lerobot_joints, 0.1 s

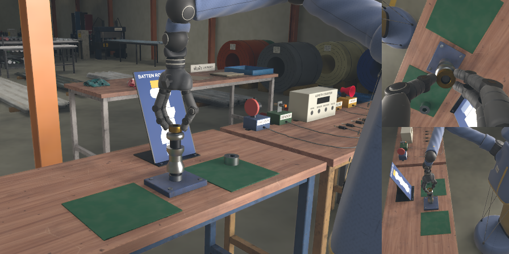R joints 118 30 -113 104 -76 20 149, 757 -134 208, 0 0 -100, 98 22 0, 35, tips 0 -30 177, 15 27 178, -15 28 178. Torso joints 645. Base. Camera -11 777 508, 59 -76 -25, -79 -61 1
{"j1.pos": 117.5, "j2.pos": 30.3, "j3.pos": -112.9, "j4.pos": 104.2, "j5.pos": -76.3, "j6.pos": 20.4, "j7.pos": 148.8, "grip.pos": 23, "thumb_x.pos": 0.0, "thumb_y.pos": -30.3, "thumb_z.pos": 176.6, "index_x.pos": 15.2, "index_y.pos": 27.0, "index_z.pos": 177.5, "middle_x.pos": -15.2, "middle_y.pos": 27.7, "middle_z.pos": 178.0, "t1.pos": 645.1, "forward.pos": 0.0, "left.pos": 0.0, "turn_left.pos": 0.0}

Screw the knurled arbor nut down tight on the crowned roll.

{"j1.pos": 118.7, "j2.pos": 30.0, "j3.pos": -114.8, "j4.pos": 104.5, "j5.pos": -74.5, "j6.pos": 21.0, "j7.pos": 131.4, "grip.pos": 26, "thumb_x.pos": 0.0, "thumb_y.pos": -33.2, "thumb_z.pos": 176.6, "index_x.pos": 15.2, "index_y.pos": 30.0, "index_z.pos": 177.5, "middle_x.pos": -15.2, "middle_y.pos": 31.2, "middle_z.pos": 178.0, "t1.pos": 646.0, "forward.pos": 0.0, "left.pos": 0.0, "turn_left.pos": 0.0}
